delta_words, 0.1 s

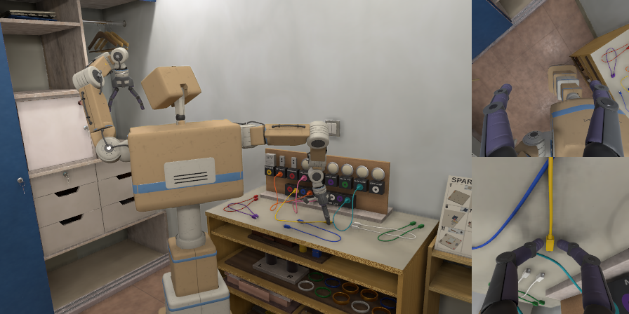R 403 723 1641, 24 97 -2, 7 0 100, 21, tips 0 -19 146, 0 18 147. L -514 153 1707, -4 99 15, 95 -1 30, 126, tips 0 75 146, 0 -74 147. Base. Camera 741, -1 23 97, 100 5 0

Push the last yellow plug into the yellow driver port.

R down 2 near 1 open 1t500500500i500500500 L right 0 tipaway 0 B500500500
